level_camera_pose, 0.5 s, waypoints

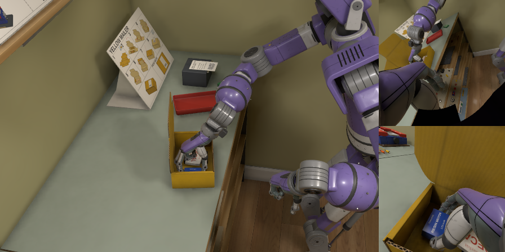R -31 1078 1141, 0 95 -31, -100 0 1, 54, tips 16 12 125, 24 81 125, 7 81 125, -10 43 56. L 234 970 888, 0 100 0, 43 0 -90, 54, tips 15 -13 124, 24 -81 125, 6 -81 126, -10 -40 66. Base. Camera 1921, -2 61 79, 100 4 0
R492769535500595469400500501054t500500500i500500500m500500500r500500500 L559743472500600500543500410054t500500500i500500500m500500500r500500500 B500500500

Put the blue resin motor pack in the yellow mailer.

R492769535500595469400500502077t500487500i500512500m500513500r500497506 L558743472500600500543500410054t500500501i500501500
